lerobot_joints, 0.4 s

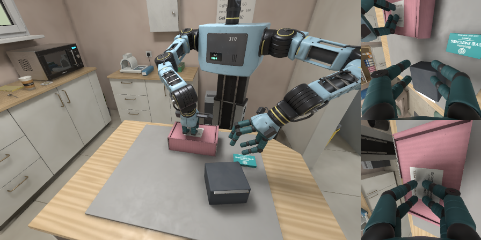R joints 74 -2 -83 51 89 -107 39, 443 1 995, -43 -12 -89, 86 25 -45, 8, tips 18 -14 131, 19 10 130, -19 10 130, -19 -14 131. L joints 66 72 -77 107 106 -50 -43, 497 214 1041, 26 -59 -77, -31 70 -64, 39, tips 19 28 131, 19 -28 131, -19 -28 131, -19 28 131. Torso joints 808. Base. Camera 951 290 1420, -69 -48 -54, -54 84 -4
{"right_j1.pos": 73.6, "right_j2.pos": -1.9, "right_j3.pos": -82.7, "right_j4.pos": 51.5, "right_j5.pos": 88.8, "right_j6.pos": -106.7, "right_j7.pos": 38.8, "right_grip.pos": 7, "right_thumb_x.pos": 18.2, "right_thumb_y.pos": -14.1, "right_thumb_z.pos": 131.1, "right_index_x.pos": 18.6, "right_index_y.pos": 10.0, "right_index_z.pos": 129.7, "right_middle_x.pos": -18.6, "right_middle_y.pos": 9.9, "right_middle_z.pos": 129.7, "right_ring_x.pos": -18.6, "right_ring_y.pos": -13.8, "right_ring_z.pos": 131.3, "left_j1.pos": 65.8, "left_j2.pos": 72.1, "left_j3.pos": -77.3, "left_j4.pos": 106.6, "left_j5.pos": 106.1, "left_j6.pos": -49.5, "left_j7.pos": -42.7, "left_grip.pos": 35, "left_thumb_x.pos": 18.7, "left_thumb_y.pos": 27.6, "left_thumb_z.pos": 130.7, "left_index_x.pos": 18.6, "left_index_y.pos": -27.8, "left_index_z.pos": 131.0, "left_middle_x.pos": -18.6, "left_middle_y.pos": -27.6, "left_middle_z.pos": 130.8, "left_ring_x.pos": -18.6, "left_ring_y.pos": 28.0, "left_ring_z.pos": 131.1, "t1.pos": 808.4, "forward.pos": 0.0, "left.pos": 0.0, "turn_left.pos": 0.0}

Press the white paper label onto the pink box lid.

{"right_j1.pos": 75.6, "right_j2.pos": -9.1, "right_j3.pos": -82.3, "right_j4.pos": 40.9, "right_j5.pos": 87.7, "right_j6.pos": -107.1, "right_j7.pos": 35.2, "right_grip.pos": 19, "right_thumb_x.pos": 18.1, "right_thumb_y.pos": -14.1, "right_thumb_z.pos": 131.1, "right_index_x.pos": 18.6, "right_index_y.pos": 23.5, "right_index_z.pos": 134.1, "right_middle_x.pos": -18.6, "right_middle_y.pos": 23.5, "right_middle_z.pos": 134.1, "right_ring_x.pos": -18.6, "right_ring_y.pos": -14.1, "right_ring_z.pos": 131.4, "left_j1.pos": 65.8, "left_j2.pos": 72.1, "left_j3.pos": -77.3, "left_j4.pos": 106.5, "left_j5.pos": 106.2, "left_j6.pos": -49.6, "left_j7.pos": -42.9, "left_grip.pos": 35, "left_thumb_x.pos": 18.5, "left_thumb_y.pos": 27.5, "left_thumb_z.pos": 130.8, "left_index_x.pos": 18.6, "left_index_y.pos": -28.3, "left_index_z.pos": 130.9, "left_middle_x.pos": -18.6, "left_middle_y.pos": -28.0, "left_middle_z.pos": 130.7, "left_ring_x.pos": -18.6, "left_ring_y.pos": 28.4, "left_ring_z.pos": 130.6, "t1.pos": 808.1, "forward.pos": 0.1, "left.pos": -0.2, "turn_left.pos": 0.0}
